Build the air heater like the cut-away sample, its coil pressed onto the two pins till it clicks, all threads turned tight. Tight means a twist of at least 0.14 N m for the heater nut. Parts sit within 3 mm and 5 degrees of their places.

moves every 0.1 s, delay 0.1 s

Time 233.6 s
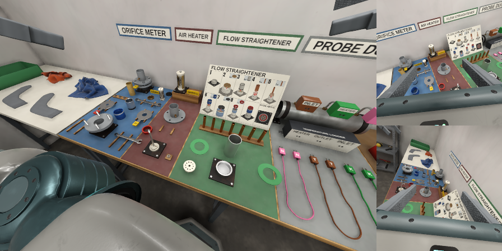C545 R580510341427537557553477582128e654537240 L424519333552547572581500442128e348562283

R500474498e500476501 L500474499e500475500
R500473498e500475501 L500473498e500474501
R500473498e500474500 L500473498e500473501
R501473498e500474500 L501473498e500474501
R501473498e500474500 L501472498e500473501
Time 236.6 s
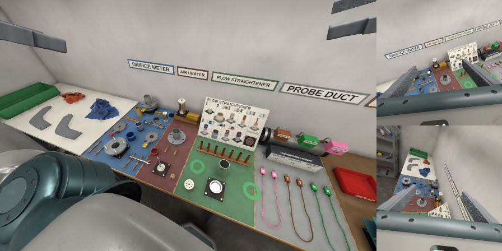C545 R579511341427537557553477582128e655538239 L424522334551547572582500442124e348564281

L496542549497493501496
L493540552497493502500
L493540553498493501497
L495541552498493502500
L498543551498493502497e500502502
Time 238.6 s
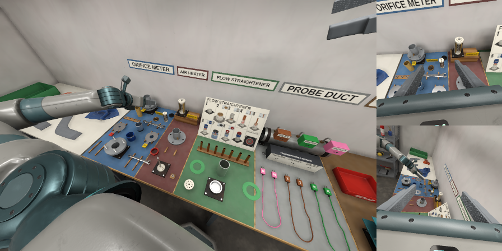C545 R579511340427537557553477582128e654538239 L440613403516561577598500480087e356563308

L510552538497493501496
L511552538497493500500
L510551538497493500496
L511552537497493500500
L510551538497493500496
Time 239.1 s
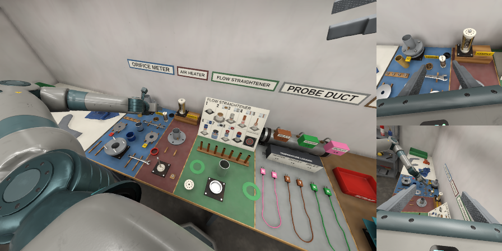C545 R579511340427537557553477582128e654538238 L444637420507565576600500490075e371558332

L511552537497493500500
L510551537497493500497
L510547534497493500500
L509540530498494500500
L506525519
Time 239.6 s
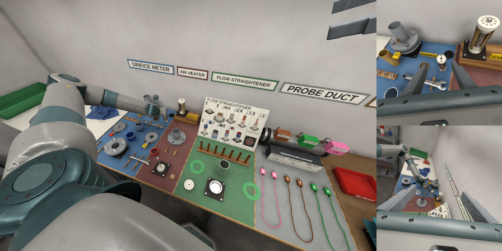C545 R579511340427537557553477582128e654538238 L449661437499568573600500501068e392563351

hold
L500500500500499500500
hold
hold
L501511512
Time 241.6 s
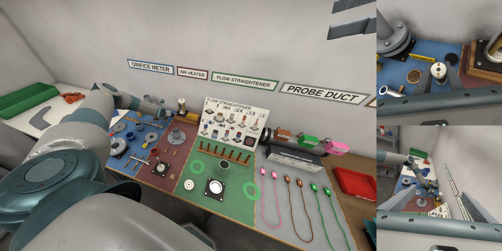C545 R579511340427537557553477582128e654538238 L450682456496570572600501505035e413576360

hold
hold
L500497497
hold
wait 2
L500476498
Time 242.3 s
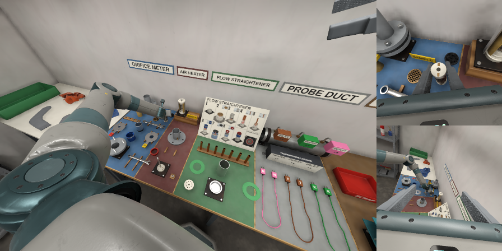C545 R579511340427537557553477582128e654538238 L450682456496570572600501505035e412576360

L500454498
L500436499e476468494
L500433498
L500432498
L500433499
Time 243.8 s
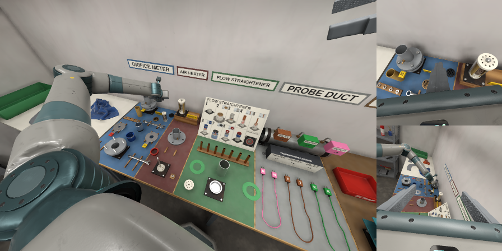C545 R579511340427537557553477582128e654538238 L450641456496570572600501505000e397556354

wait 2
L499516490500500500524
L498535481500500500540
L497550474500499500540
L497552473501499499534
L498549475
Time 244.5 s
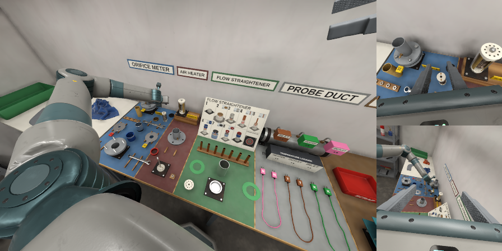C545 R579511340427537557553477582128e654538238 L449651451496570571600501505043e397561354

L498542477
L499527485
hold
hold
hold
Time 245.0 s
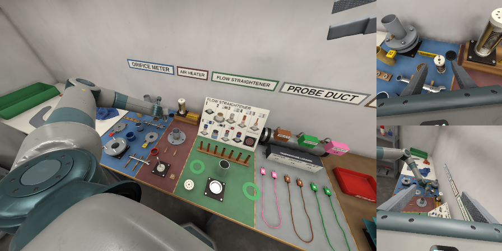C545 R579511340427537557553477582128e654538238 L449668443496569572600500506068e398569354

L500511511
L499523523
L500530529499500500500e535517516
L500528528
L500521522
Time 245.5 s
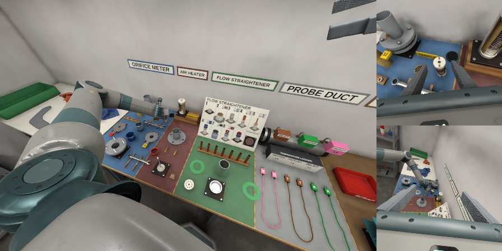C545 R579511340427537557553477582128e654538238 L448675450496570572600500506068e404572357

L500515516
L500508508
L500502503
hold
L500498499500500501460
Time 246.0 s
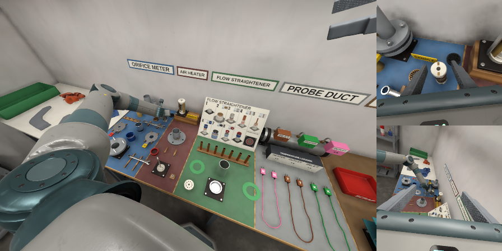C545 R579511340427537557553477582128e654538238 L448682457496570571600500506068e411577359

L500499499500500500460
L500499499500500500460
L500498498501500500490
L500498498501500500490
L500498499500500500490
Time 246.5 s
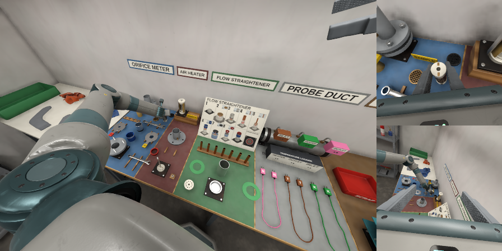C545 R579511340427537557553477582128e654538238 L448682457496570571600500506035e411577359

L500499499
hold
hold
hold
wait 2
L500477498
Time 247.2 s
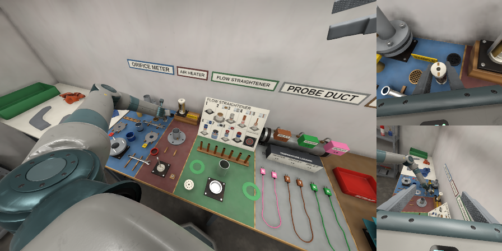C545 R579511340427537557553477582128e654538238 L448682457496570571600500506035e412577359

L500455498
L500436499
L500432498
L500431498
Re499500503 L501432498e484467494
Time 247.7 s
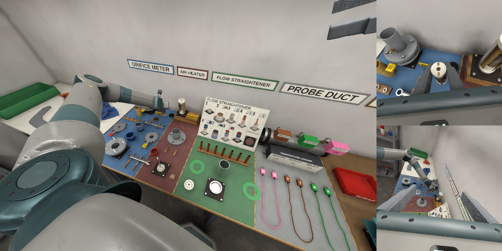C545 R579511340427537557553477582128e654538238 L448661457496570571600500506035e404566358

L501438499
L501446499
L500464498
hold
hold
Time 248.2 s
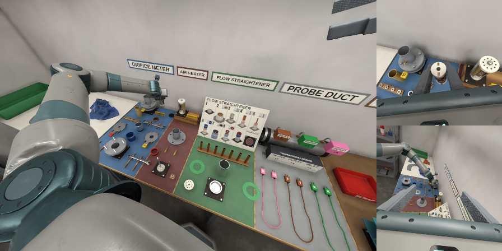C545 R579511340427537557553477582128e654538238 L448639457496570571600500506035e396555354

L501498499
hold
hold
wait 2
L501498498
hold
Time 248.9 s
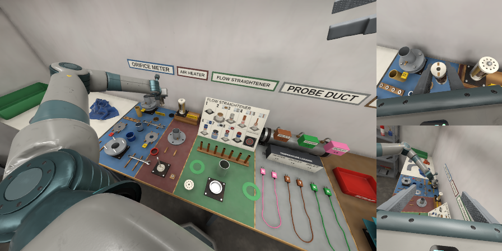C545 R579511340427537557553477582128e654537238 L448639457496570571600500506035e396554354

hold
B500502500
B498508500
B496517500
B494526499
B493535499
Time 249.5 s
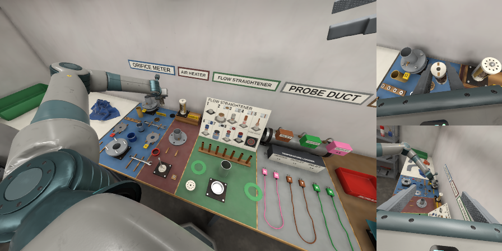C545 R579512340427536557553477582128e654538238 L448638457496570571600501506035e396554354

B491543499
B490550500
B489555499
B488559499
B487562499
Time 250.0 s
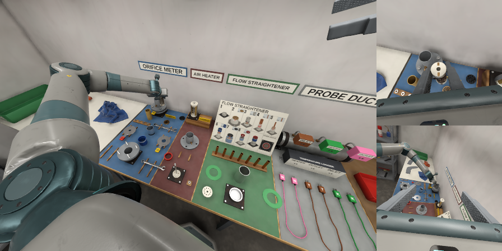C545 R579511340427537557553477582128e657537237 L448638457496570571600500506035e399554353

B486565499
B486566499
B486565499
B487562499
B488559499
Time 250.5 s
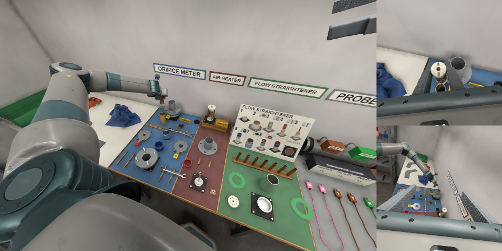C545 R579511340427537557553477582128e658537237 L448639457496570571600500506035e400554352

B489555499
B489550499
B491543499
B492536500
B494528500
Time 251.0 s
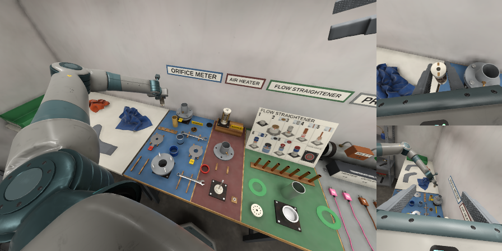C545 R580511340427537557553477582128e657538236 L449639457496570571600500505035e399554353

B496519500
B498509500
hold
hold
hold
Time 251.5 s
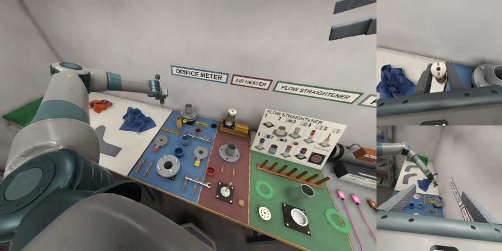C545 R580512340427537557553477582128e655538237 L449639457496570571600500505035e397554354

hold
hold
L498499499
hold
hold
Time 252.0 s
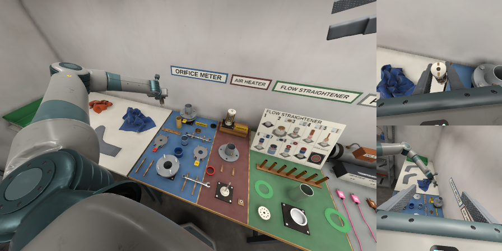C545 R579511340427537557553477582128e655537238 L448639457496570571600500506035e397554354

hold
hold
hold
L502498496500501500500
L512498483500506500500
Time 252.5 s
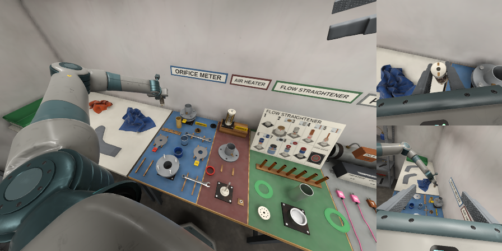C545 R579511340427537557553477582128e654538238 L448638457496570571600500505035e396554354

L524498467500511500500
L534498454500516500500
L539498446500519500500
L541498444500520500500
L542499443500521500500
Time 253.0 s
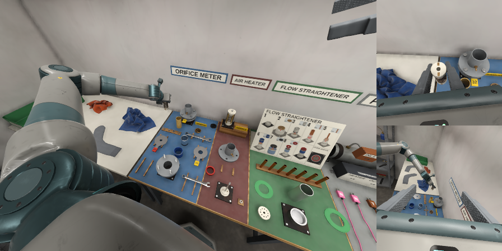C545 R579511340427537557553477582128e654537238 L461638441510570571599501485035e391555350

L542499443500521500500e492501493
L542499443500521499500e493500496
L542499442500520499500e496500498
L542499442500520499500
L542499441500520500500
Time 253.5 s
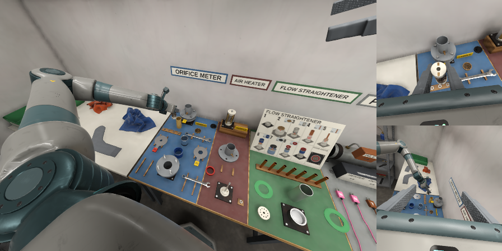C545 R579512340427537557553477582128e655538238 L480639417531570565590500456035e386556346

L541499442499521500500
L541499441499521500500
L541499441499521500500e511499509
L541500441500520500500e514498512
L541499441500520500500e518498514
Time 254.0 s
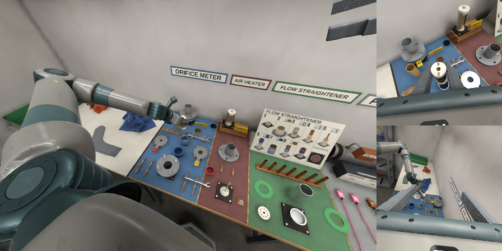C545 R579512340427537557553477582128e654538238 L498639392550570551572500430035e387557347

L540499441500521500500e521499515
L540499441500521500500
L540500441500521500500
L541500441499521499500
L543501443500521499500
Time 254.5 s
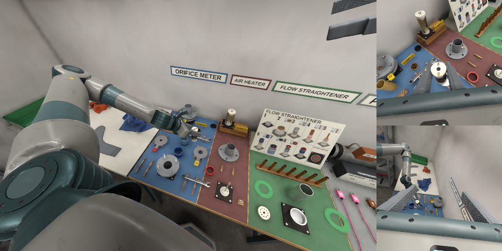C545 R579512340427537557553477582128e654538238 L516639366563570534547501412035e396556354

L544503445500521500500
L545504445500521500500
L544503445500521500500
L542502443499521500500
L540501442500521500500
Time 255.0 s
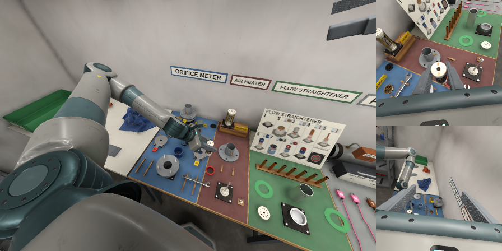C545 R579512340427537557553477582128e654538238 L536641342571570512516500401035e415558363

L538499441500520500500
L536499440500519499500
L532498440499519499500
L528498442499518500500
L519503451500514500500
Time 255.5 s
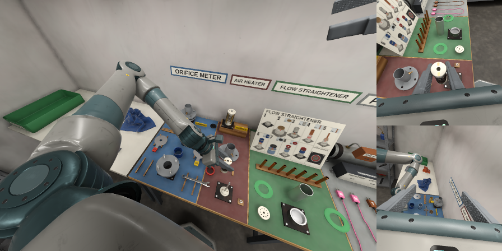C545 R579512340427537557553477582128e654538238 L553641317571569490486500401035e441559369

L509509463500510500500
L502509478
hold
hold
hold
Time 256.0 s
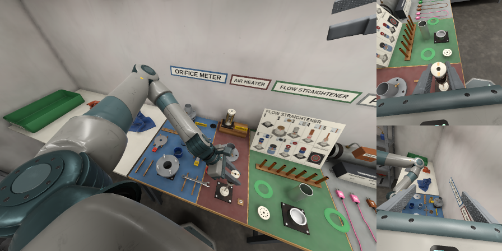C545 R579512340427537557553477582128e654538238 L557644304569570482475500403035e454562370

hold
hold
L499499499
L498500499
L497500500
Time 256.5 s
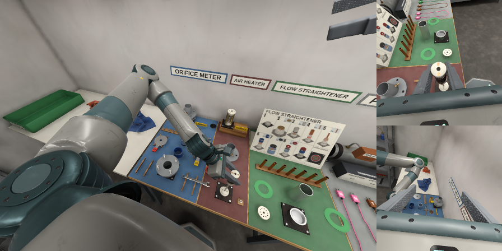C545 R579512340427537557553477582128e654538238 L557644305569570482475500403035e454562370

L497500500
hold
hold
hold
L500502498
L501506498501500500500
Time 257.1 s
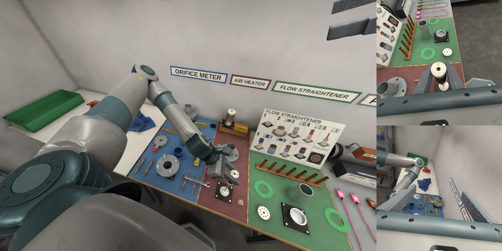C545 R579512340427537557553477582128e654538238 L556644305569570482475500403035e454562370

L501510498
L500511499
L499508500
hold
L498501499
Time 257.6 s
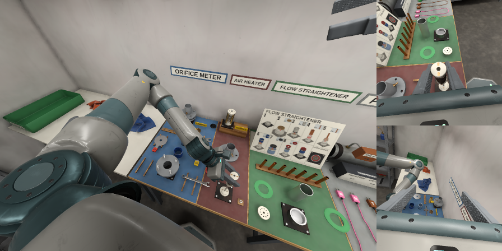C545 R579512340427537557553477582128e654538238 L557648304569570482475501403035e454566370

hold
hold
L499513499
L499528499
L499543499
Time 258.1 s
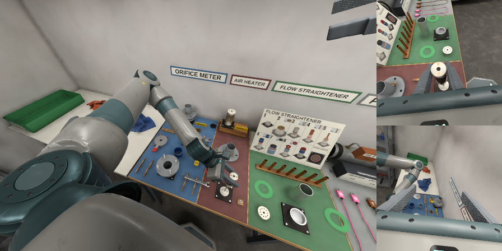C545 R579512340427537557553477582128e654538238 L557651304569570482475500403035e454567370

L499548500
L499546500
L498539500
L498528499
L499519499
